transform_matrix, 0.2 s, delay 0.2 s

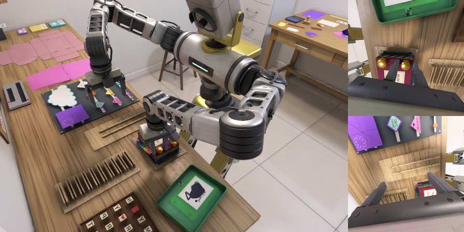R 376 -205 157, 0 0 -100, -100 7 0, 110. L 335 45 63, 0 0 -100, 97 -23 0, 35. Base. Camera 625 476 697, -47 -56 -68, -77 64 0
right matrix: -0.066 -0.998 -0.003 0.376 -0.998 0.066 -0.003 -0.205 0.003 0.003 -1.000 0.157; gripper: 0.110
left matrix: 0.233 0.972 -0.003 0.335 0.972 -0.233 0.000 0.045 -0.001 -0.002 -1.000 0.063; gripper: 0.035
base: 0.000 0.000 0.000

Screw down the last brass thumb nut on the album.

right matrix: -0.066 -0.998 -0.003 0.376 -0.998 0.066 -0.005 -0.205 0.005 0.003 -1.000 0.157
left matrix: -0.670 0.743 -0.002 0.335 0.743 0.670 -0.002 0.045 0.000 -0.003 -1.000 0.063
